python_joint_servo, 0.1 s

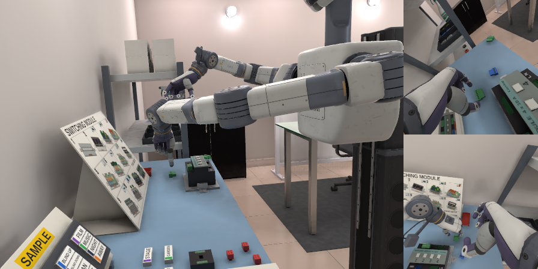R joints 120 81 -103 120 -95 59 -113, 516 -298 274, 12 48 -87, 97 -25 0, 33, tips 15 13 110, 15 80 111, 7 43 74, -9 40 66, -22 39 60. L joints 81 -13 -89 43 107 -57 -40, 563 -231 63, -5 0 -100, -2 100 0, 27, tips 16 -18 124, 15 -75 125, 6 -43 74, -10 -40 66, -22 -39 59. Torso joints 635. Base. Camera 560 860 351, -11 -98 -18, -99 12 -6
right.servo_j([2.093, 1.422, -1.805, 2.088, -1.657, 1.026, -1.975])
right.gripper.move(0.033)
right.move_thumb(0.015, 0.013, 0.110)
right.move_index(0.015, 0.080, 0.111)
right.move_middle(0.007, 0.043, 0.074)
right.move_ring(-0.009, 0.040, 0.066)
right.move_little(-0.022, 0.039, 0.060)
left.servo_j([1.408, -0.227, -1.546, 0.752, 1.861, -0.995, -0.703])
left.gripper.move(0.027)
left.move_thumb(0.016, -0.018, 0.124)
left.move_index(0.015, -0.075, 0.125)
left.move_middle(0.006, -0.043, 0.074)
left.move_ring(-0.010, -0.040, 0.066)
left.move_little(-0.022, -0.039, 0.059)
torso.move(0.635)
base.move(0.000, 0.000, 0.000)

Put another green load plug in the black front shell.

right.servo_j([2.094, 1.423, -1.805, 2.091, -1.658, 1.027, -1.973])
right.move_ring(-0.009, 0.040, 0.065)
right.move_little(-0.021, 0.039, 0.060)
left.servo_j([1.382, -0.255, -1.570, 0.722, 1.820, -0.937, -0.715])
left.gripper.move(0.026)
left.move_index(0.015, -0.076, 0.125)
left.move_little(-0.021, -0.039, 0.059)
